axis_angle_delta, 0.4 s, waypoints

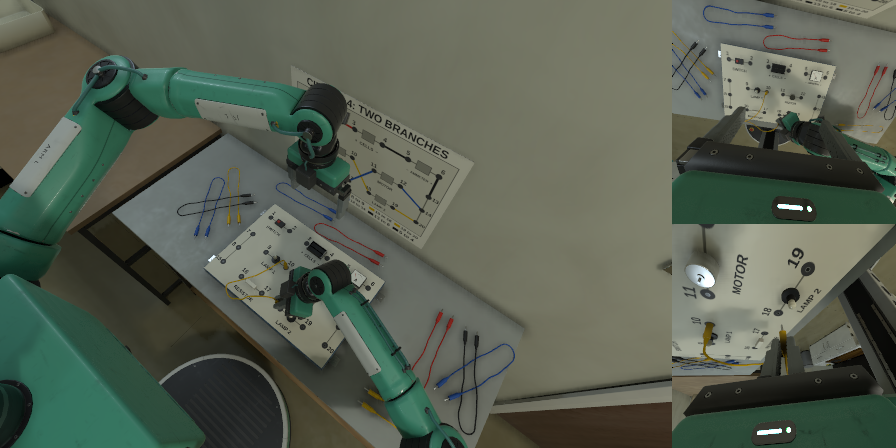R 415 -38 93, -34 47 -81, -81 -59 -1, 10. L 577 -27 364, 0 0 -100, 0 -100 0, 110. Base. Camera 262 -276 898, 45 28 -84, 61 -79 6

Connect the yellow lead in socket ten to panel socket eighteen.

right position: 0.5 -0.3 -2.0; rotation: 0.38 0.93 0.02 1.0; gripper: 0.0
left position: 0.0 0.0 0.0; rotation: -0.25 -0.97 0.01 0.1
base: 0.0 0.0 0.0
